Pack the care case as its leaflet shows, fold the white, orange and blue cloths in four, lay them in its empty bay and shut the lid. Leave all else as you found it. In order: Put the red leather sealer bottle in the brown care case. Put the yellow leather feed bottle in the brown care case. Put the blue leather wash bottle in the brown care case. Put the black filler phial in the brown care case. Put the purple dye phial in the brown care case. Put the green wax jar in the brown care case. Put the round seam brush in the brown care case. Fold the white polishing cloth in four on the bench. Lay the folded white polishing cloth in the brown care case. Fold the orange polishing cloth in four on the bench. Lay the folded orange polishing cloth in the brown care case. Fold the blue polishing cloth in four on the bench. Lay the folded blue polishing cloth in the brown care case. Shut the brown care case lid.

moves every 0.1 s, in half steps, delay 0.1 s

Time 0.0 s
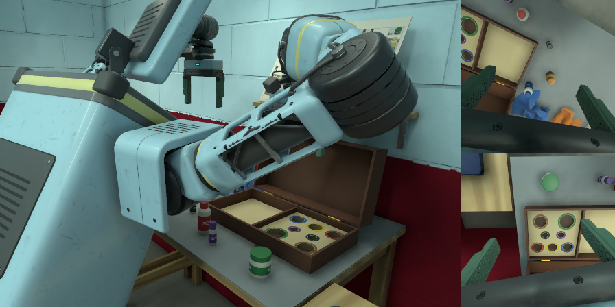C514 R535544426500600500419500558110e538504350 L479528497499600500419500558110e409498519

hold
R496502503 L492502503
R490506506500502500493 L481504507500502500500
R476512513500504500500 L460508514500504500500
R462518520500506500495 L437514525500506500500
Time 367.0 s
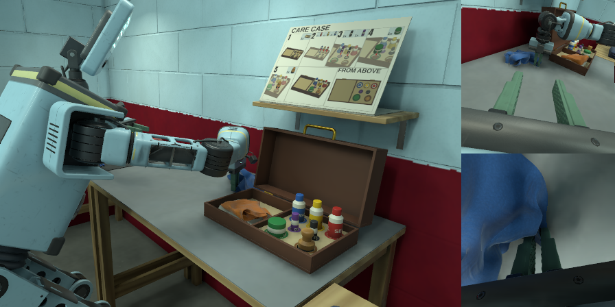C514 R506619562500600500458500409009e489564486 L409568601593514467466500406041e281550617

hold
R501504498500500500504
hold
R500504500497500501497
hold
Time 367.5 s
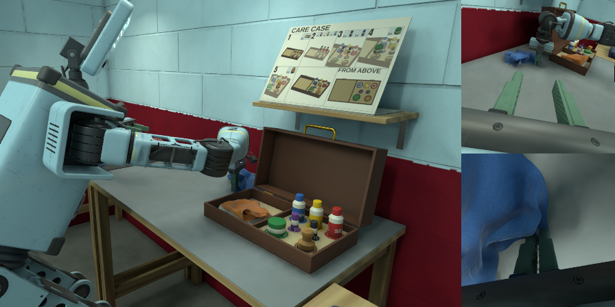C514 R506619562500600500458500409003e489564486 L409568601593514467466500406041e281550617

R498504499500500500500
hold
hold
hold
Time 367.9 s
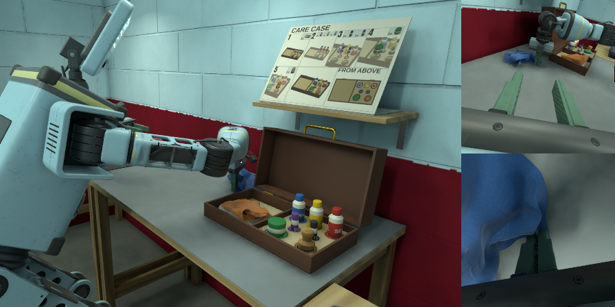C514 R506619562500600500458500409002e489564486 L409568601593514467466500406041e281550617

R497494501500498500500
R492482503500494500500
R484462510500488500500
R478446514500482500500
R473444514500474500500 L500500500
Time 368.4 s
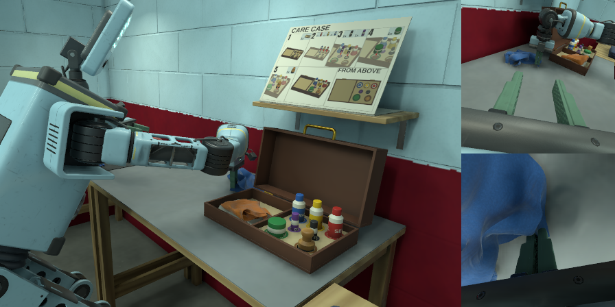C514 R503614563500600500464500407002e489561487 L409568601593514467466500406041e281550617

R476448513499472502500
R479454512499470502500
R479458512500468500500
R479462512500468500500
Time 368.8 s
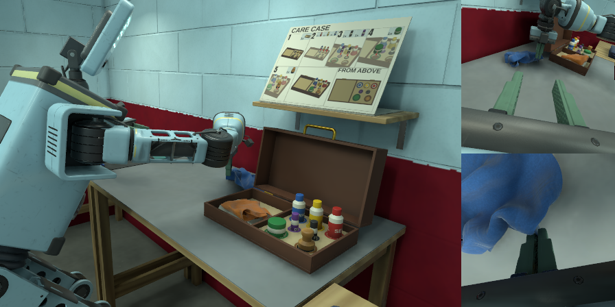C514 R498603566500600500484500401002e489556490 L409568601593514467466500406041e281550617

R479462512500470500500
R479462512500470500500
R479460512500470500500
R480462510500470500500
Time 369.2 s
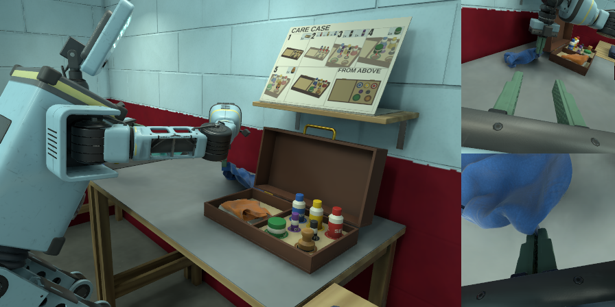C514 R494594569500600500508500400002e488552493 L409568601593514467466500406041e281550617

R481462511501470498500
R480462510501468498500
R480464508501468498500
R481464507503470499500
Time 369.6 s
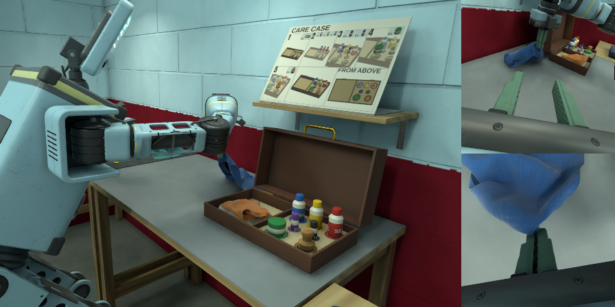C514 R489586571501600500530500405002e487547495 L409568601593514467466500406041e281550617

R484464506504470497500e500468496
R485464504504470495500e502460492
R484466501504470495500e502468492
R483468503504470497500
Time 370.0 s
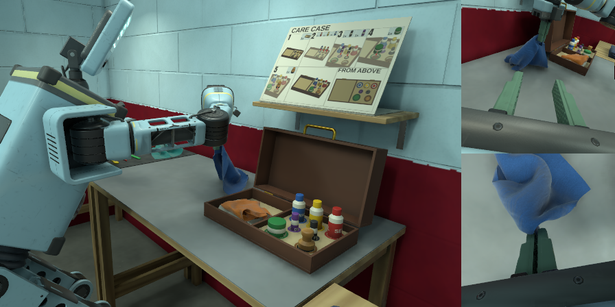C514 R486578572503600503551501414002e487541494 L409568601593514467466500406041e281550617

R485466504504470497500
R483466503504470497500
R483464503504470495500
R483464503504470495500e498476499
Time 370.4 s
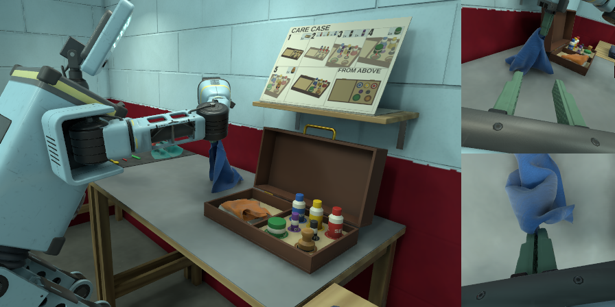C514 R482571572504600507569502427002e486537494 L409568601593514467466500406041e281550617

R483466503504470497500e496466494
R483466503504470497500e496466494
R485466504504470497500e496478500
R484464506504470495500
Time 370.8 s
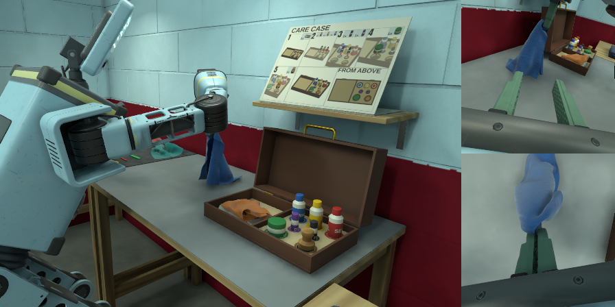C514 R479563573505599511583502445002e485531494 L409568601593514467466500406041e281550617

R482466505504470495500
R483466503504470497500
R483464503504470497500
R483464503504470497500
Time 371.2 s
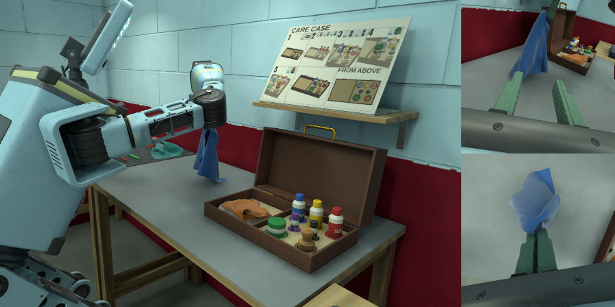C514 R475556574504599515594501465002e484528494 L409568601593514467466500406041e281550617

R483466503506472496500
R483466503507472499500
R484466501506470501500
R484468501506470501500
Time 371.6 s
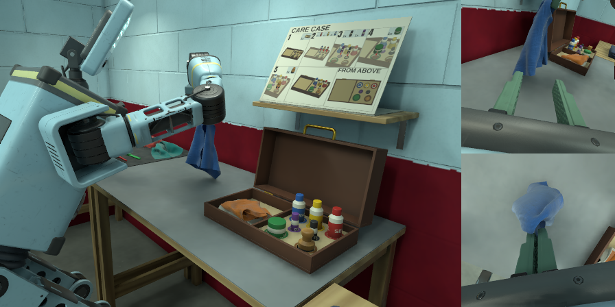C514 R471548574502598520599501486002e484525494 L409568601593514467466500406041e281550617

R484466501506470501500
R484466501506470501500
R482464500508470502500
R482466500508470502500
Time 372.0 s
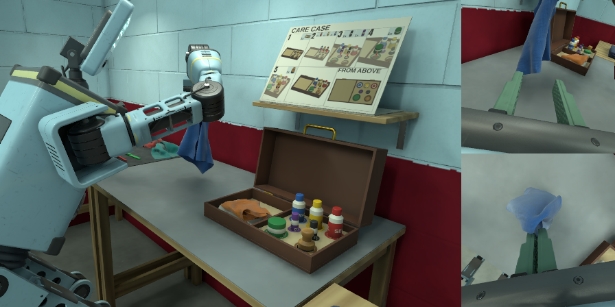C514 R468541575496597524600502509002e483523494 L409568601593514467466500406041e281550617

R483466499508470502500e496480494
R485468499506472501500e494472490
R485466499506472501500
R482466500508470502500
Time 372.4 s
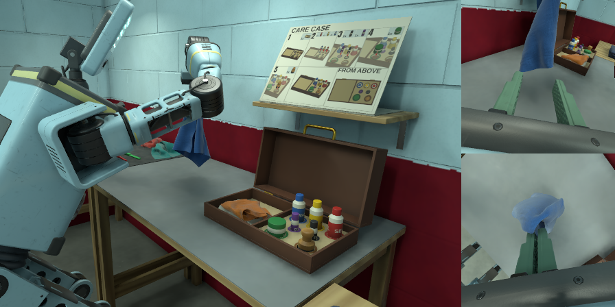C514 R464534575490596528595501530002e482519493 L409568601593514467466500406041e281551617

R482466500508470502500
R485468499508470502500
R483470499510470502500
R483472499511472505500
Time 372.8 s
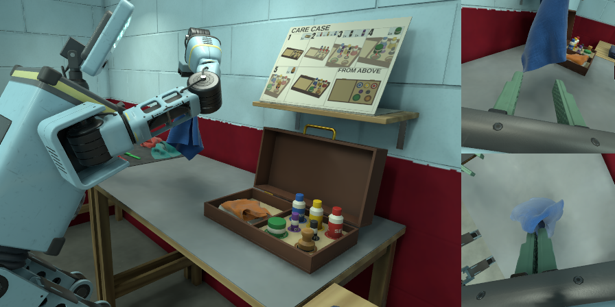C514 R461526574482594530586500551002e481517494 L409568601593514467466500406041e281551617

R485474499510476507500
R489482499506482505500
R494488499505488504500
hold
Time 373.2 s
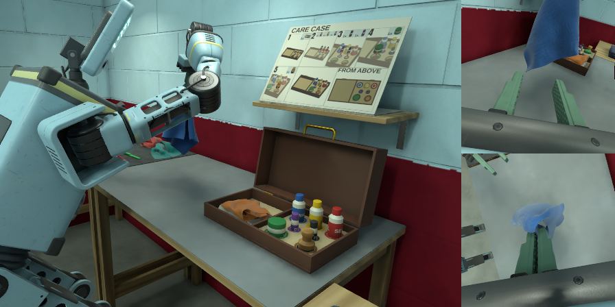C514 R458522574473591532577500564002e480518495 L409568601593514467466500406041e281551617

hold
hold
hold
hold
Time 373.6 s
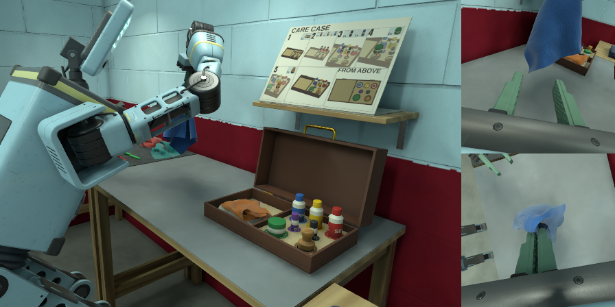C514 R458521574472590533576500565002e481518495 L409568601593514467466500406041e281551617

hold
hold
hold
hold
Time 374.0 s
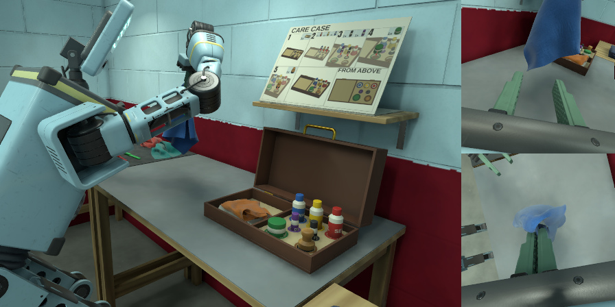C514 R458521574472590533576500564002e481518495 L409568601593514467466500406041e281551617

hold
hold
hold
hold
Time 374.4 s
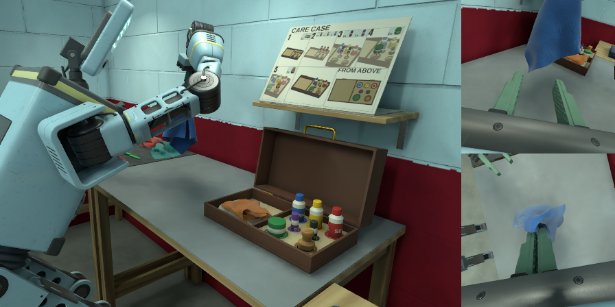C514 R458521574472590533576500564002e481518495 L409568601593514467466500406041e281551617

hold
hold
hold
hold
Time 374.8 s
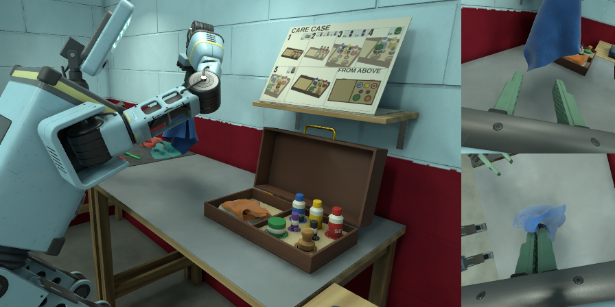C514 R458521574472590533576500564002e481518495 L409568601593514467466500406041e281551617

hold
hold
hold
hold
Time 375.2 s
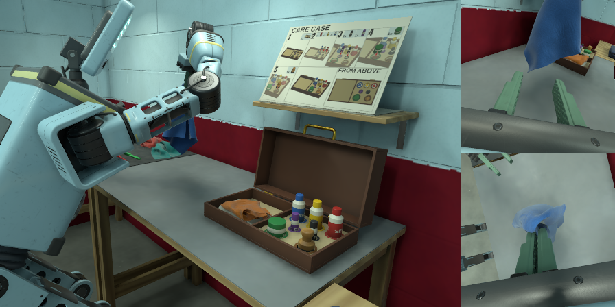C514 R458521574472590533576500564002e481518495 L409568601593514467466500406041e281551617

hold
hold
hold
R500500500498502499500
R500500500497508501500
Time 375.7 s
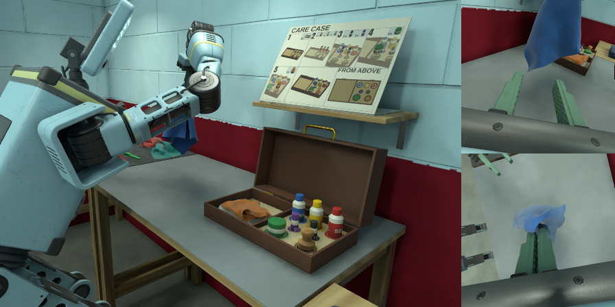C514 R458521574473591532577500564002e480517495 L409568601593514467466500406041e281551617

R500500500496516505500
R500500500492524507500
R500500500489526508500
R500500500489528508500
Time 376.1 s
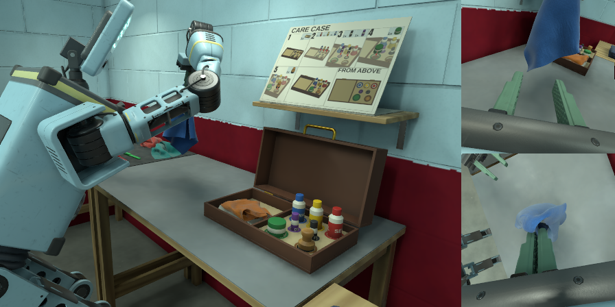C514 R458521574474591532586507551002e480517495 L409568601593514467466500406041e281551617

R500500500492528507500
R500498500492528507500
R500498500489528508500
R500500500489530508500
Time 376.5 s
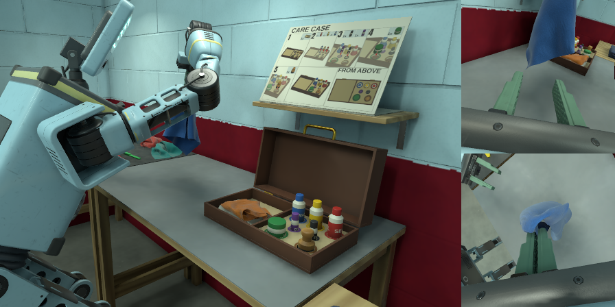C514 R458521574475592531594515531002e479515495 L409568601593514467466500406041e281551617

R500502500489530508500
R500500500491528509500
R500500500491528509500
R500500500490528506500
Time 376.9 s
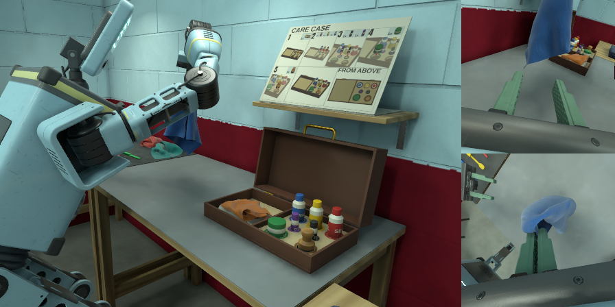C514 R458521574476592529597523509002e479514495 L409568601593514467466500406041e281551617

R500500500490528506500
R500498500489528508500
R500500500491528509500
R500500500492530507500
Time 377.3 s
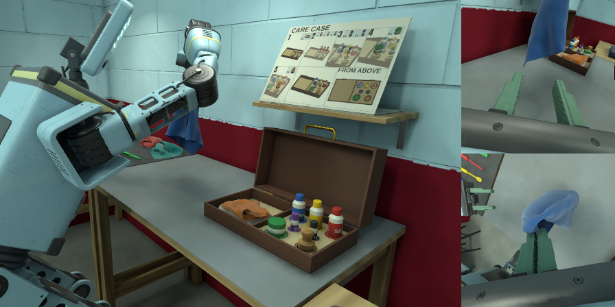C514 R458521574477593528595528486002e478513495 L409568601593514467466500406041e281551617

R500500500491530505500
R500500500490528506500
R499500502492528507500
R500500500492530507500
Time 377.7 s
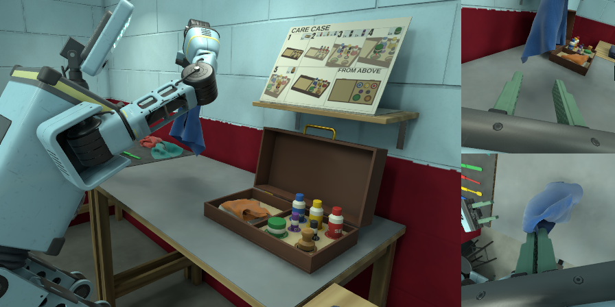C514 R458521574478594527588530464002e477511495 L409568601593514467466500406041e281551617

R500500500491530505500
R500500500491528505500
R500500500492528507500
R500500500492530507500
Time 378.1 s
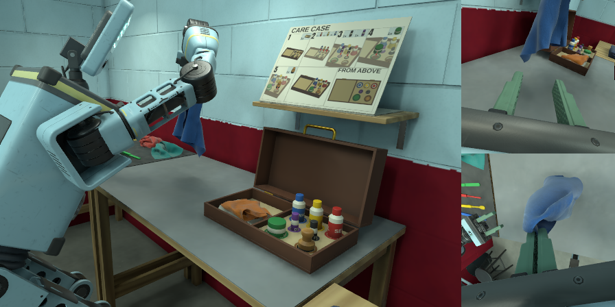C514 R457521574480595525577531444002e476510495 L409568601593514467466500406041e281551617

R500500500492530507500
R500500500492530507500
R500500500490530506500
R500498500491528505500
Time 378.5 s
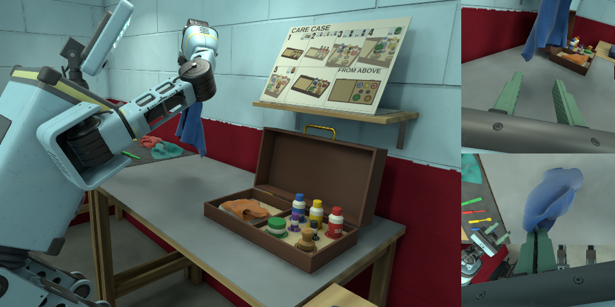C514 R458521574481595524561531427002e475509495 L409568601593514467466500406041e281551617

R500500500493528506500
R500500500492530507500
R500500500492530507500
R500500500493530506500
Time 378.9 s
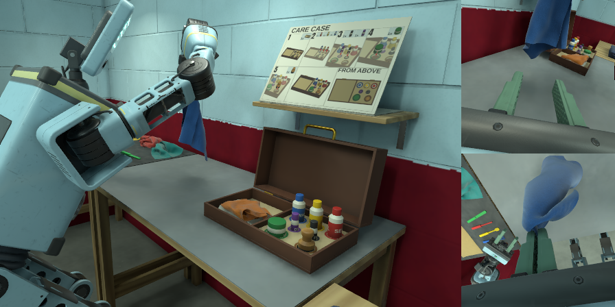C514 R458521574481596522542528414002e475508496 L409568601593514467466500406041e281551617

R500500500494530504500
R500500500493528506500
R500500500493528506500
R500500500493530506500e495488497
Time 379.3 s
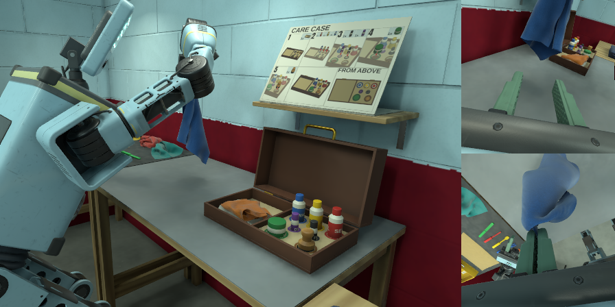C514 R458521574483596521521525405002e474507496 L409568601593514467466500406041e281551617

R498500499493530506500
R500498500493530506500
R500500500493530506500
R500500500493530506500
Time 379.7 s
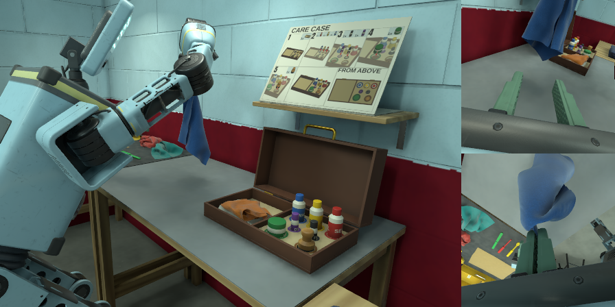C514 R458521574484597520498520402002e473505495 L409568601593514467466500406041e281550617

R500500500493530506500
R500500500493530506500
R500500500493528506500
R500498500494526504500
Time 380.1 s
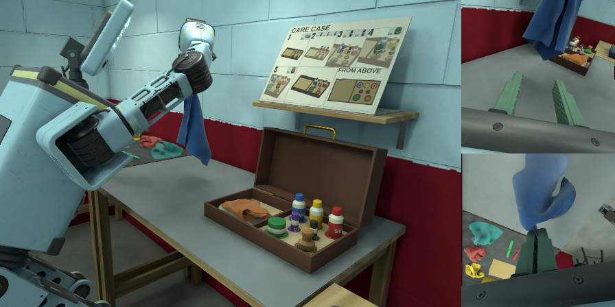C514 R458521574484597519476514404002e472504496 L409568601593514467466500406041e281550617

R500498500496520503500
R500500500496514503500
hold
hold
